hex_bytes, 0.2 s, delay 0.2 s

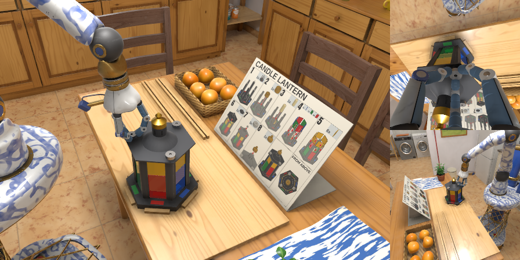R -156 559 699, 13 99 -1, 23 -2 97, 17, tips 0 -15 144, 16 5 144, -15 10 145. Base. Camera 763, 2 61 79, 100 -3 0

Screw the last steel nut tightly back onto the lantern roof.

7F97FE80B81480ED55FB98008008007F280F7F37FE7F07F5800800800
